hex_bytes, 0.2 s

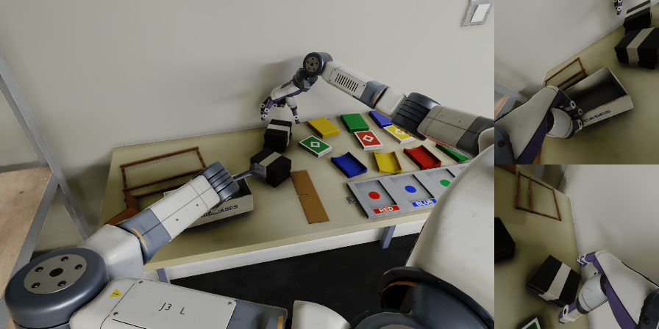R 94 587 967, 0 100 0, -95 0 31, 96, tips 15 -12 123, 24 106 124, 7 106 125, -10 40 66, -22 40 59. L -110 610 582, 0 100 9, 46 8 -89, 0, tips 14 -38 124, 23 -49 125, 5 -52 125, -10 -43 56, -22 -42 51. Base. Camera 671, -2 63 78, 100 3 0

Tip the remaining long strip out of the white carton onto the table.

8008008008008008000008008008008008008008008008008008008008008008007F97F88277DE7D47C6FFF800800800800800800800800800800800800800800800800800800
